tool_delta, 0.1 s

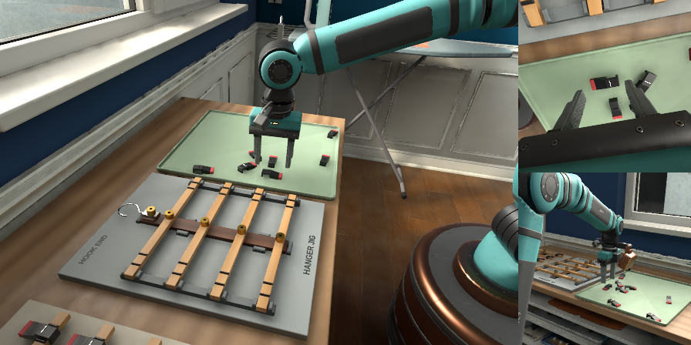R 51 415 691, 1 100 0, -98 1 18, 62. Base. Camera 467, 2 55 84, 100 -4 0

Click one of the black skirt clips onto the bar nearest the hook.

R500500516499500501500
